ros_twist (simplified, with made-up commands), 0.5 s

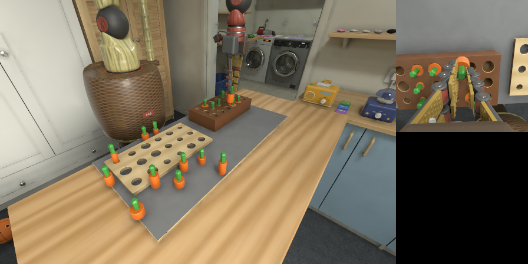R 524 218 181, 1 -1 -100, 5 -100 1, 12. Camera 933 -354 419, -61 57 -55, 69 72 -2

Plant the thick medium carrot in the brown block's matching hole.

twist: {linear: {x: -0.112, y: 0.206, z: 0.042}, angular: {x: 0.00, y: 0.00, z: 0.00}}
gripper: {position: 0.000}
